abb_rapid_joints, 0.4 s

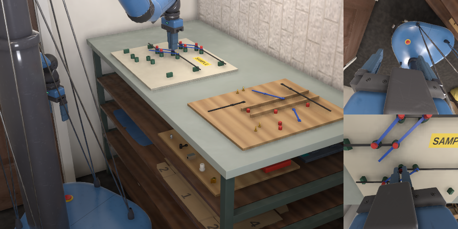R joints -18 36 56 0 -92 34, 614 -38 830, 0 0 -100, -27 -96 0, 10. L joints 0 -37 99 0 -61 0, 150 216 628, 0 0 -100, 0 -100 0, 94. Torso joints 683. Base. Camera -894 -1244 1508, 69 56 -46, 62 -79 -4
T_ROB_R: MoveAbsJ [-18.4,36.3,56.1,-0.1,-92.5,34.2], vmax, fine, tool0;
T_ROB_R: g_MoveTo 10.5;
T_ROB_L: MoveAbsJ [0.2,-37.3,98.7,0.0,-61.4,-0.2], vmax, fine, tool0;
T_ROB_L: g_MoveTo 94.0;
Set_torso [682.8];
Set_base [0.0,0.0,0.0];

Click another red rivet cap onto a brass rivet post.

T_ROB_R: MoveAbsJ [-18.5,36.0,56.8,-0.1,-92.6,34.3], vmax, fine, tool0;
T_ROB_R: g_MoveTo 23.6;
T_ROB_L: MoveAbsJ [0.1,-37.4,98.8,0.0,-61.4,-0.1], vmax, fine, tool0;
Set_base [0.2,0.1,0.0];
